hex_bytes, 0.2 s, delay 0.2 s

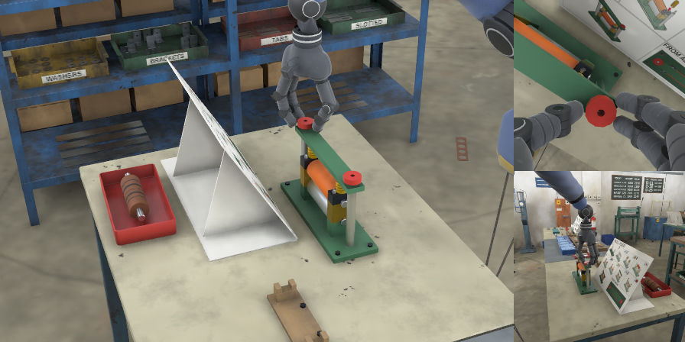R 81 847 1536, 0 100 -1, -78 0 63, 35, tips 0 -30 177, 15 28 178, -15 28 179. Base. Camera 1034, -2 54 84, 100 3 0

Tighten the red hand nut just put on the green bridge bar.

800800800800800800F0A80093476B80070C794800718790800800800
